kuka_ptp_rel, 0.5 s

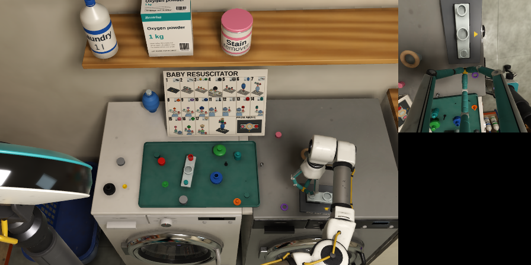R joints 88 80 -85 70 -91 91 27, 487 -606 101, -1 1 -100, -79 61 1, 7, tips 0 -8 199, 9 5 199, -9 6 199. Torso joints 360. Base. Camera -200 -289 1564, 54 5 -84, 3 -100 -4

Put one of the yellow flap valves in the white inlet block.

PTP_REL {A1 -3.94, A2 -1.02, A3 -0.69, A4 -5.17, A5 1.30, A6 -4.54, A7 -4.16}
GRIP(0.0)
